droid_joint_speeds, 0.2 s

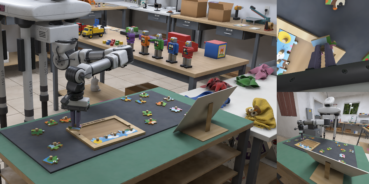R joints -17 102 91 106 78 86 -28, 633 -287 75, 0 0 -100, -87 -50 0, 10. Torso joints 619. Base. Camera 1732 -1289 750, -57 75 -33, 78 62 5

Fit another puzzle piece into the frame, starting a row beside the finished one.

[-0.17, -0.13, -0.04, -0.27, 0.10, 0.12, 2.06, 1.00, 0.000, 0.000, 0.000, 0.00]
